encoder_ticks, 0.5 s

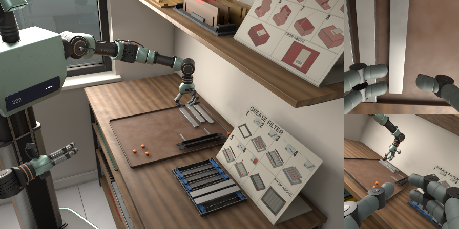R joints -12 13 122 100 -80 -13, 353 -41 255, 6 100 -1, 84 -4 54, 18, tips 0 -18 146, 12 17 147, -12 17 147. L joints -1 70 58 73 -79 29, 345 723 72, 0 -1 -100, -50 -87 1, 33, tips 0 25 129, 12 -24 131, -12 -24 130. Torso joints 803. Base. Camera 1157 -563 974, -49 69 -53, 81 59 2
1912,2199,3436,3180,1139,1903,18,0,-18,146,12,17,147,-12,17,147,2039,2840,2704,2877,1151,2382,33,0,25,129,12,-24,131,-12,-24,130,803,0,0,2048

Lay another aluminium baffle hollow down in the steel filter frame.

1911,2195,3437,3176,1136,1905,18,0,-17,146,12,17,147,-12,17,147,2041,2838,2700,2876,1152,2378,32,0,25,129,12,-24,131,-12,-24,130,803,1,0,2048
